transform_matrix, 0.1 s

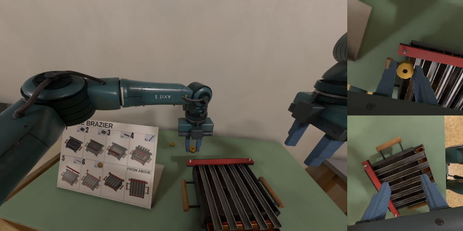R 299 -307 312, 0 -1 -100, -98 19 0, 50. L 438 -92 194, 0 0 -100, -3 -100 0, 27. Base. Camera 120 -5 508, 88 -5 -48, -5 -100 0
right matrix: -0.192 -0.981 0.000 0.299 -0.981 0.192 -0.014 -0.307 0.014 -0.003 -1.000 0.312; gripper: 0.050
left matrix: 1.000 -0.029 -0.001 0.438 -0.029 -1.000 -0.001 -0.092 0.000 0.001 -1.000 0.194; gripper: 0.027
base: 0.000 0.000 0.000

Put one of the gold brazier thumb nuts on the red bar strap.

left matrix: 1.000 -0.029 -0.001 0.443 -0.029 -1.000 -0.001 -0.090 -0.001 0.001 -1.000 0.171; gripper: 0.000
